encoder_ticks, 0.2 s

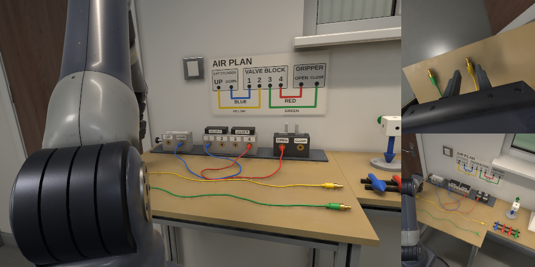R joints -27 45 77 17 52 -71, 515 285 54, 1 26 -97, 100 -4 0, 33. Torso joints 438. Camera -122 -190 318, 91 31 -25, 31 -95 -6
1745,2557,2925,2238,2636,1243,33,438

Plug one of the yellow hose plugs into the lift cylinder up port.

1745,2562,2923,2239,2634,1236,33,438
